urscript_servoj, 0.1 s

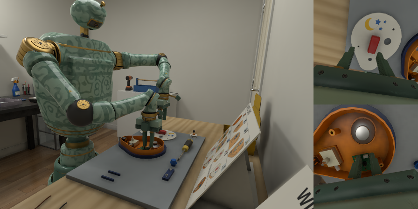R joints 59 9 -70 88 93 -122 -160, 446 -4 810, 0 0 -100, 100 2 0, 21. L joints 109 52 -126 120 102 -74 90, 407 248 861, 0 0 -100, 2 -100 0, 56. Torso joints 304. Base. Camera 795 -705 1150, -40 90 -19, 91 42 4
servoj([1.0369, 0.1584, -1.2280, 1.5394, 1.6167, -2.1333, -2.7909]) # right
rq_move(207) # right
servoj([1.9084, 0.9036, -2.2054, 2.0915, 1.7819, -1.2873, 1.5657]) # left
rq_move(126) # left
set_torso([0.304])
set_base([0.000, 0.000, 0.0000])

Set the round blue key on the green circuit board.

servoj([1.1039, 0.1705, -1.2211, 1.5568, 1.7164, -2.1852, -2.6965]) # right
servoj([1.9082, 0.9029, -2.2053, 2.0906, 1.7823, -1.2872, 1.5656]) # left
set_base([0.000, 0.000, -0.0003])
